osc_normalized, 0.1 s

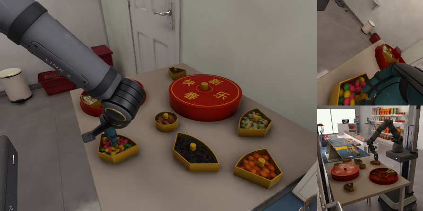R 414 36 895, -1 6 -100, 0 100 6, 13, tips 13 27 105, 18 52 106, 3 52 105. Base. Camera 331 -374 1254, 42 73 -54, 85 -52 -5

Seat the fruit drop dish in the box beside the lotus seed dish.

[-0.006, 0.002, -0.002, 0.000, 0.000, 0.000, 0.90, 0.001, 0.019, 0.000, 0.000, -0.027, 0.001, 0.000, -0.015, 0.000, 0.000, 0.000, 0.000]
